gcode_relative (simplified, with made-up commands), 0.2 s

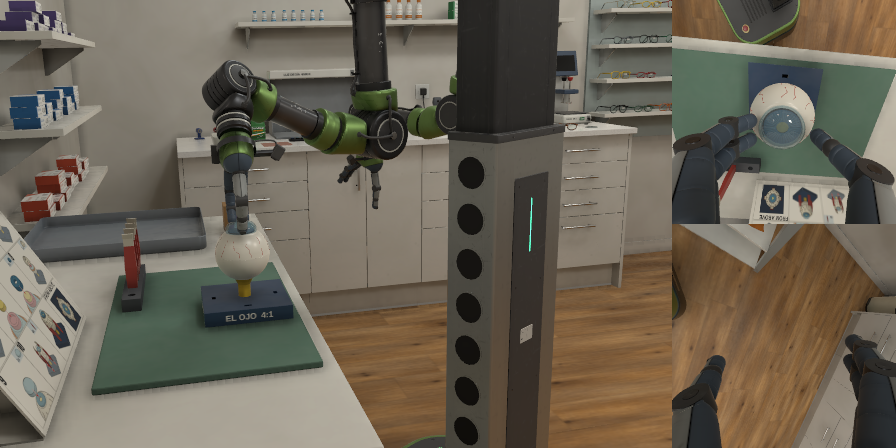R 538 -222 60, 42 0 -91, 91 0 42, 126, tips 0 -75 146, 12 74 147, -12 74 147. L 62 545 179, 0 0 -100, -86 51 0, 58, tips 0 38 146, 12 -37 146, -12 -37 146. Base. Camera -913 1221 448, 71 -66 -23, -68 -73 -2

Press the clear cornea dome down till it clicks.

T2 G91 G1 X0.7 Y-0.2 Z-4.7 A0.0 B0.0 C0.0 S56.8
T2 M100 (thumb) 0.0 -2.2 0.0
T2 M100 (index) 0.0 2.8 0.5
T2 M100 (middle) 0.0 1.8 -0.2
